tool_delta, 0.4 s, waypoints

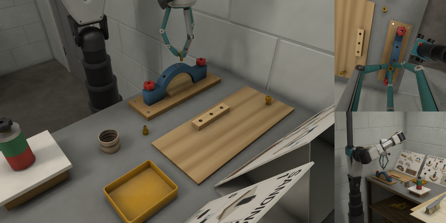R 31 363 759, 1 100 0, -40 0 92, 12, tips 0 -11 198, 11 6 198, -12 7 199. Camera 517, -2 62 79, 100 4 0

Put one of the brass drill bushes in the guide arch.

R516506505499501499488t500514495i482491492m519489491
